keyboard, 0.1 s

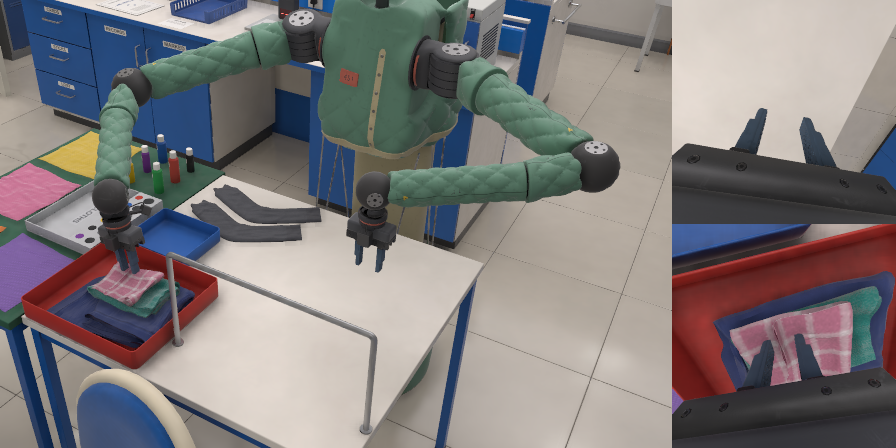R -492 1169 1509, 12 99 -7, 87 -14 -48, 28. L 123 1071 1428, 0 100 1, 87 0 -49, 44. Base. Camera 1242, 2 56 83, 100 -4 0

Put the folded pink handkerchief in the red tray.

R> f2 x3
